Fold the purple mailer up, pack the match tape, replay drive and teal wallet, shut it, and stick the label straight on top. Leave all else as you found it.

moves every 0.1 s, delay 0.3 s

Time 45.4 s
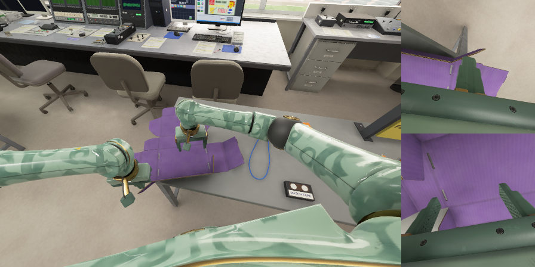C553 R491638329501600500401501487105e558580304 L448634282500600500401500487000e381560261 E489553

R499526500 L500531499
R500522499 L500517500
R501518499
R501510500
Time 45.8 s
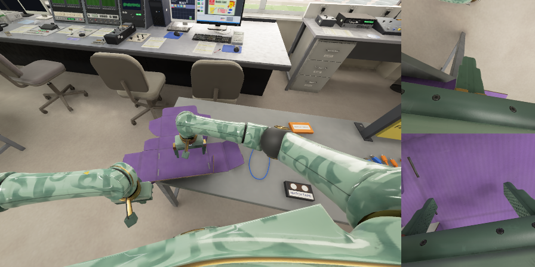C553 R489652329500600499401500486110e554586300 L447650278500600499401500487000e382569258 E489553

R501506500
hold
hold
hold
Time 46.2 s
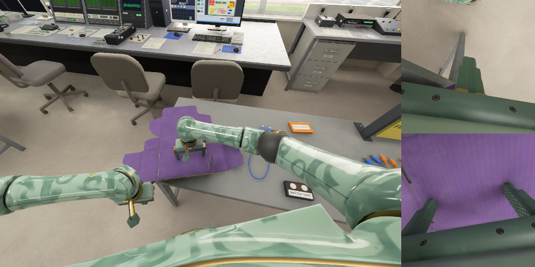C553 R489656329500600500401500486110e553587299 L447651278500600500401500487000e382570258 E489553

hold
L500500502
hold
hold
hold
